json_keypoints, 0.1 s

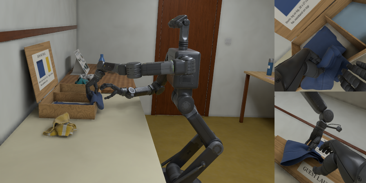R 537 -90 931, 84 37 -41, 37 16 91, 62, tips 15 9 124, 21 85 125, 4 85 125, -13 86 121, -28 88 109. L 611 -25 933, -18 0 -98, -98 0 18, 4, tips 15 -35 125, 22 -54 126, 4 -54 126, -12 -54 120, -28 -50 108. Base. Camera 448 1896 1447, -8 -97 -24, -100 7 5
{"right": {"points": [436.5, -133.6, 980.3, 521.7, -96.5, 894.1, 552.1, -83.1, 968.5], "thumb": [15.2, 8.6, 124.4], "index": [21.1, 84.9, 125.2], "middle": [4.0, 85.3, 125.1], "ring": [-12.6, 85.6, 121.5], "little": [-27.7, 87.7, 109.0]}, "left": {"points": [632.3, -25.0, 1051.3, 599.5, -24.9, 935.2, 622.9, -24.8, 931.1], "thumb": [15.4, -35.3, 124.8], "index": [22.3, -53.7, 126.1], "middle": [3.8, -54.3, 125.9], "ring": [-12.2, -54.2, 120.4], "little": [-27.7, -50.0, 108.4]}, "base": [0.0, 0.0, 0.000]}

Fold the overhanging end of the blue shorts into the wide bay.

{"right": {"points": [447.1, -138.5, 982.0, 530.3, -97.3, 895.8, 560.3, -82.6, 970.4], "thumb": [15.1, 8.6, 124.4], "index": [21.1, 84.7, 125.2], "middle": [4.0, 85.3, 125.2], "ring": [-12.6, 85.4, 121.5], "little": [-27.5, 86.9, 109.0]}, "left": {"points": [632.1, -25.1, 1051.1, 601.0, -24.9, 934.7, 621.2, -24.9, 931.1], "thumb": [17.6, -59.2, 115.4], "index": [20.3, -40.4, 120.7], "middle": [4.8, -47.0, 122.8], "ring": [-11.7, -54.5, 120.4], "little": [-27.7, -49.9, 108.4]}, "base": [0.1, 0.0, 0.000]}
